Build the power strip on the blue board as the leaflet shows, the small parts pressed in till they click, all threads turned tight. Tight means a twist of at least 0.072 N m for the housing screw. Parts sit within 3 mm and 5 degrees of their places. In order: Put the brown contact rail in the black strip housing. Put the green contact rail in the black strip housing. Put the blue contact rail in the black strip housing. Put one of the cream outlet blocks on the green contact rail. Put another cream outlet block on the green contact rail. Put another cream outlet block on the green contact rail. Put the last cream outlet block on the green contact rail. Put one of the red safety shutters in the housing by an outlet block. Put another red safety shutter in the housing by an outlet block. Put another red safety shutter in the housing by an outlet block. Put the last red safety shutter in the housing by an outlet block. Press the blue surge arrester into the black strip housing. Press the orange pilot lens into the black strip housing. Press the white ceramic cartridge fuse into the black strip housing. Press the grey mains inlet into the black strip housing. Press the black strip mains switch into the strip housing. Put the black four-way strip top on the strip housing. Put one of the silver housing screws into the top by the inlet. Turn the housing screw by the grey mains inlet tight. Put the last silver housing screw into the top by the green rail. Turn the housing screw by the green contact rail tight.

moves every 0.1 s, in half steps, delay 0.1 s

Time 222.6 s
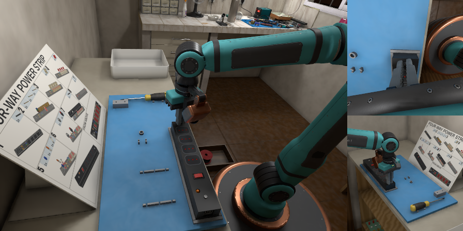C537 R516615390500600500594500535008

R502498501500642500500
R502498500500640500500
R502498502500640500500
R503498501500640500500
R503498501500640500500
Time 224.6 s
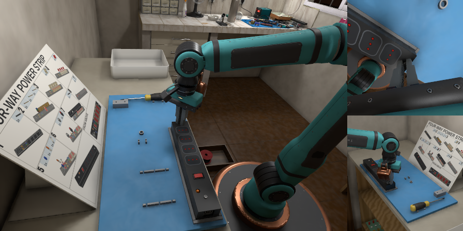C537 R516615390500600500422500563008

R501498499500634500500
R503498499500594500500
R502498501500550500500
hold
R502498500
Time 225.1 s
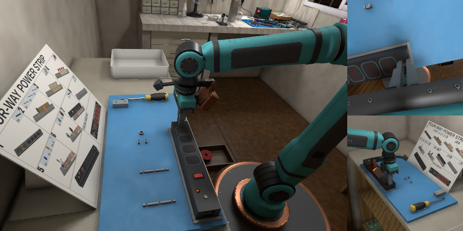C537 R516615390500600500483500599008

hold
hold
R502498500500454500510
R502498500500408500506
R502498500500372500500
R503498499500362500500
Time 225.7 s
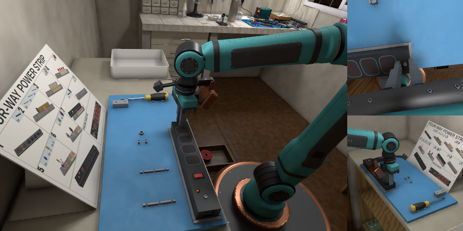C537 R516615390500600500463500593015

R501498498500360500500
R501498499500360500500
R502498499500360500500
R503498501500360500500
R502498500500360500500
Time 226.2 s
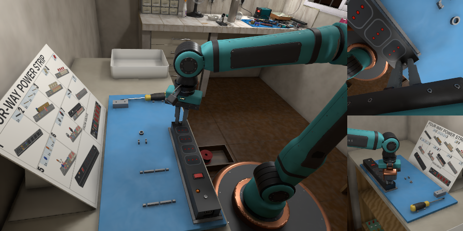C537 R516615390501600500401501515014

R502498500498360502500
R502498501498360501500
R502498501499360502500
R503498500500360500500
R503498500500360500500
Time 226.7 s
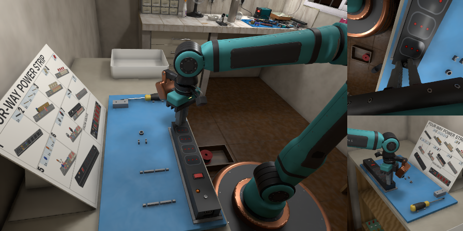C537 R516615390500600500437500422014

R502498499500360500500
R502498499500360500500
R502498500500360500500
R502498500500360500500
R502498501498360499500
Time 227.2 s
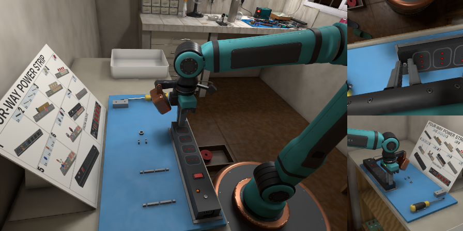C537 R516615390501600501535500406014

R502498501498360499500
R501498501500360500500
R500498500498360501500
R502498499498360501500
R502498500500360500500
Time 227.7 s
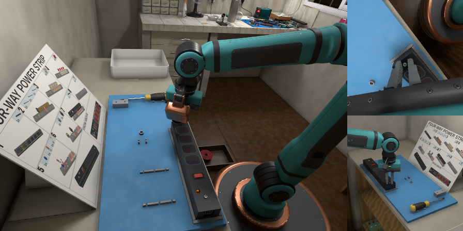C537 R516615390500600501599500483014

R502498500500360500500
R502498500500360500500
R502498501500360500500
R500498500500368500500
R502498499500406500500
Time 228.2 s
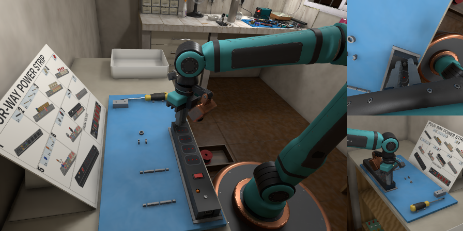C537 R516615390500600500564501577014

R502498499
hold
hold
hold
R502498499500546500486
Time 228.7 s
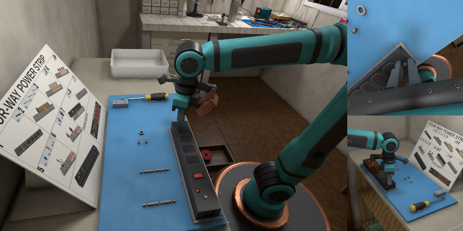C537 R516615390500600500528501596014

R502498499500592500500
R503498501500628500500
R503498501500638500500
R501498502500640500500
R502498501500640500500
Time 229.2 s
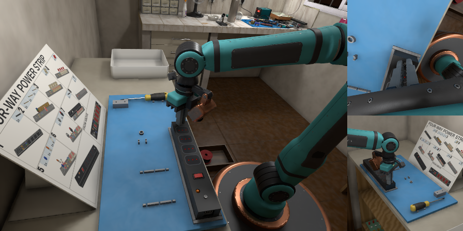C537 R516615390500600500579500561008

R502498501500640500500
R502498500500640500500
R502498500500640500500
R502498502500640500500
R503498501500640500500
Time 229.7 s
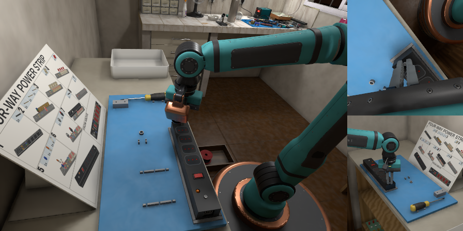C537 R516615390500600500593500463008

R503498501500640500500
R504498501500640500500
R504498500500640500500
R504498501500640500500
R504498501500640498500
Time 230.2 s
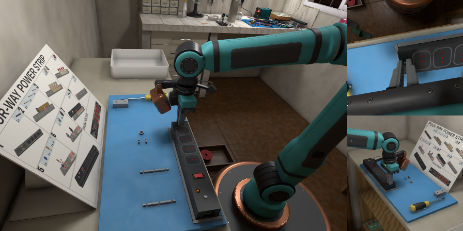C537 R515615390500600500515500401008

R504498500500642498500
R504498499499642498500
R504498500499640498500
R504498499500640500500
R503498500500640500500
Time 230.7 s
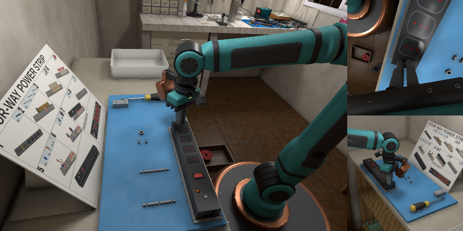C537 R516615390500600500422500437008

R503498499501640498500
R502498499499640498500
R502498498500640498500
R502498500500642500500
R502498499500642500500
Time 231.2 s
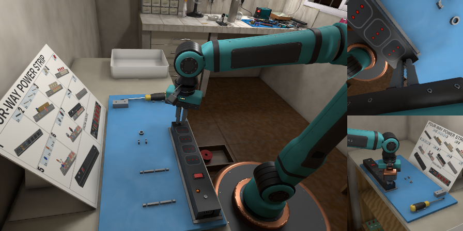C537 R516615390500600500406500535008

R502498499500640500500
R503498500500632500500
R503498499500594500500
R502498501500550500500
hold
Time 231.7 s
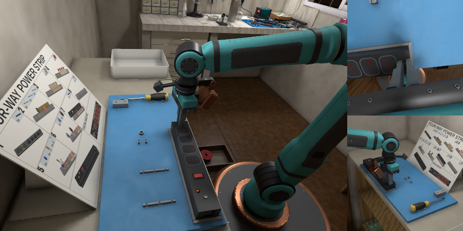C537 R516615390500600500476500597008

hold
hold
hold
R502498500500454500510
R502498500500408500506
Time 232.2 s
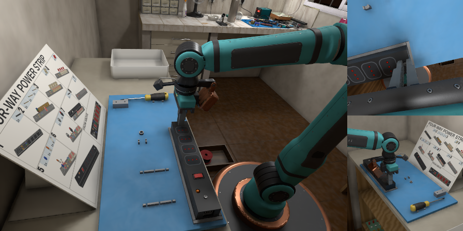C537 R516615390500600500483500599008

R502498500500372500500
R503498499500362500500
R501498498500360500500
R501500499500360500500
R502500499500360500500
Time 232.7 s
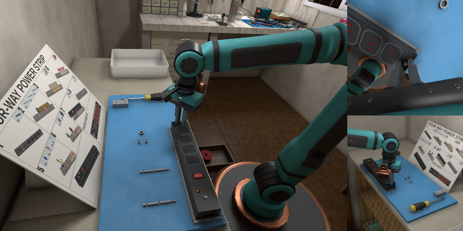C537 R516615390500600500411500545014

R503500501500360500500
R502500500498360500500
R502500500498360500500
R502500499500360500500
R503500499499360502500
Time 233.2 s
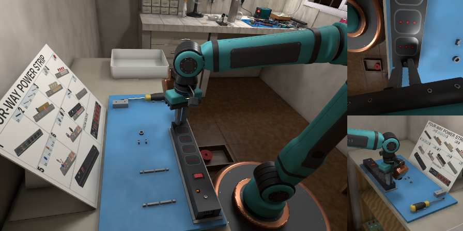C537 R516615391501600500416501446014

R503500497499360502500
R503500497500360500500
R504500498500358500500
R502500499500358500500
R502500502500360500500
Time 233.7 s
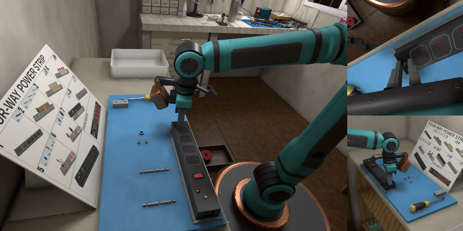C537 R516615390500600500505500400014

R502500500500360500500
R504502501501360498500
R503502502501360498500
R503502503500360500500
R504502502500366500500
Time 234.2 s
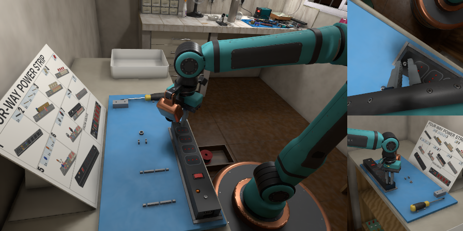C537 R515615390500600500588500453013

R503502503500406500500
R502502502502450500500
hold
hold
R500502502500500500500
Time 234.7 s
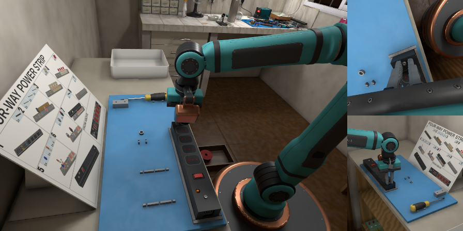C537 R516615390500600500600500504014

hold
hold
R500502504500548500486
R500502504500594500500
R502502502502628500500
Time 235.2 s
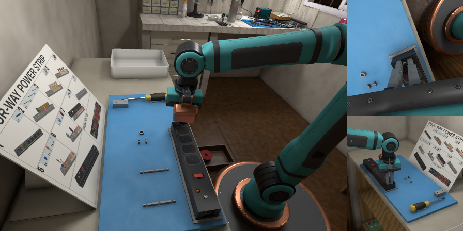C537 R516615390500600500600500491008

R502502502502638500500
R503502503500642500500
R504502502500644500500
R504502501500644500500
R504502501501644498500
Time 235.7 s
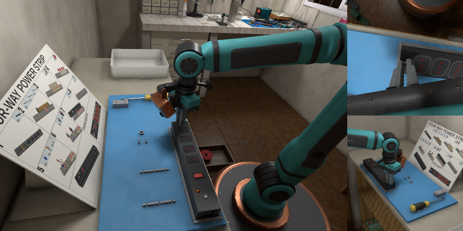C537 R515615390500600500546500411008

R504502501501644498500
R504502501500642498500
R504502500500642500500
R504502499500642500500
R504502500500644500500
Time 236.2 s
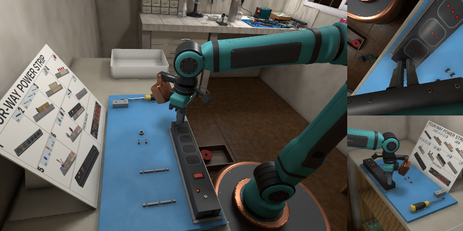C537 R515615390500600500447500415008

R504502499499644498500
R504502498498644499500
R504502497500644500500
R502502499500644500500
R502502498500644500500
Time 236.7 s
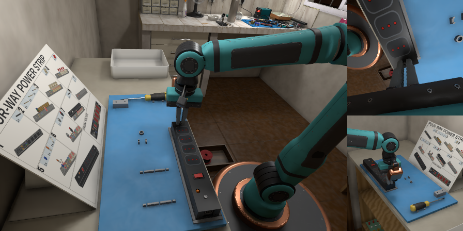C537 R516615391500600500400500503008

R502502498500644500500
R501502497500644500500
R502502499498644501500
R501502499499636501500
R501502498500598500500
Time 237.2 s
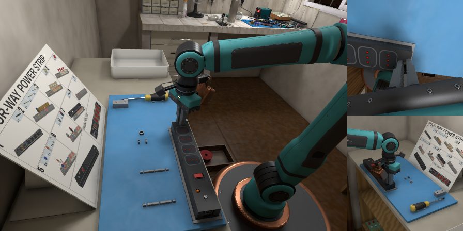C537 R516615390500600500453500588008

R501502498500554500500
hold
hold
hold
hold
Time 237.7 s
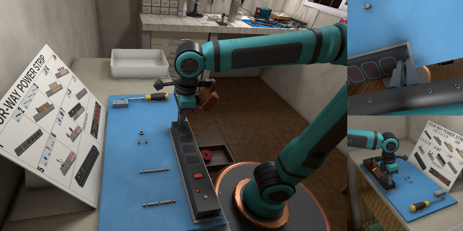C537 R516615390500600500483500599007

R500502500500466500510
R500502500500432500506
R500502500498404500500
R503502499500396500500
R504502500500394500500
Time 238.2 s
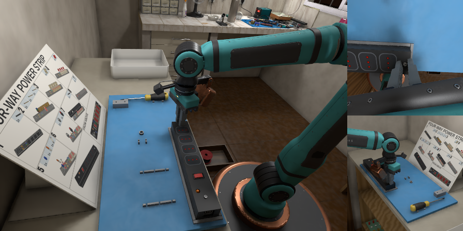C537 R515615390500600500447500585014

R502502497500398500500
R501502499500428500500
hold
hold
hold
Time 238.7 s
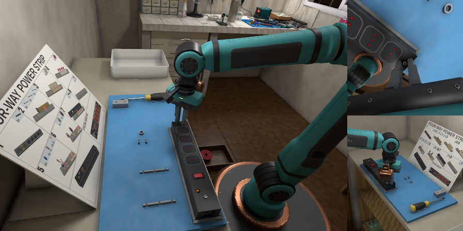C537 R516615391500600500411500545013

hold
R504502498500500500487
hold
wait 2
R502502499500506500500
R502502499498536501500
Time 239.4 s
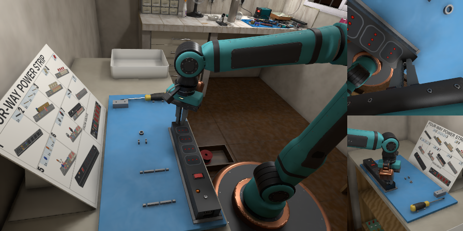C537 R516615391500600500410500544008

R502502499498570501500
R502502499500598500500
R502502499500606500500
R501502499500610500500
R501502498500604500500
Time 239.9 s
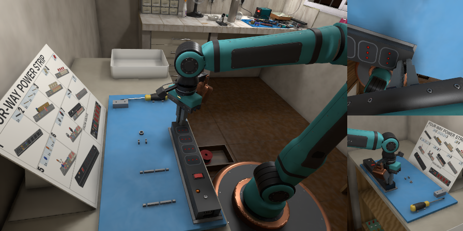C537 R516615391500600500439500579008

R499502497500576500500
R498502499
hold
hold
hold
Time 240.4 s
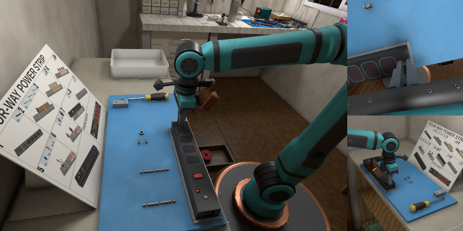C537 R516615390500600500483500598008

R500502500500502502510
R500502500500502502506
hold
hold
hold
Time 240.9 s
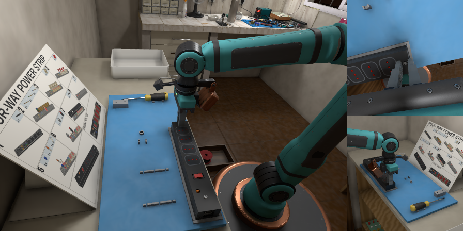C537 R516615390500600500483500599014

hold
R502490498
R503474496500500500500
R503446484500494500500
R505424468500486500500
R509408441500476500500
R513402417500466500540
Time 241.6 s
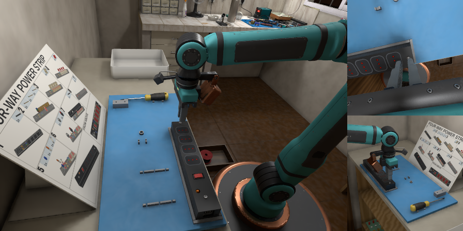C537 R516607387500600500479500598014

R514398398500456500540
R515400392498452499540
R514408392497454501540
R514422403497458501540
R511450424497466501527
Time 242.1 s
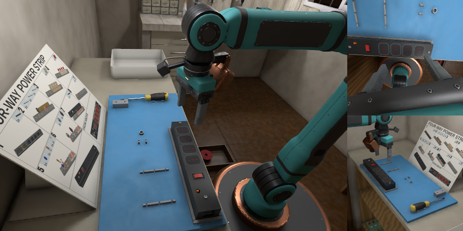C537 R519586366500600500450500586094

R510480447498476499500
hold
R504502488
hold
R503498500
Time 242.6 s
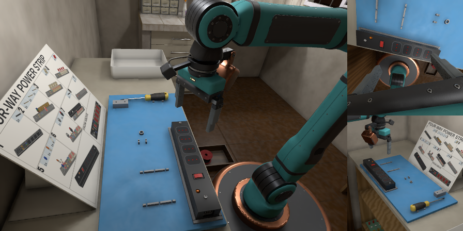C537 R520582357500600500438500579110

hold
hold
hold
hold
hold
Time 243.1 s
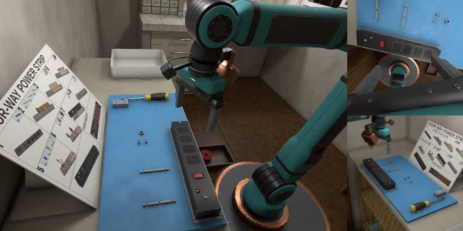C537 R520582357500600500438500579110

hold
hold
hold
hold
hold
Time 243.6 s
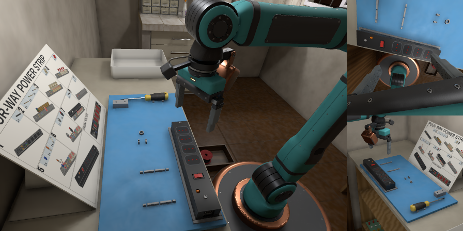C537 R520582357500600500438500579110

done
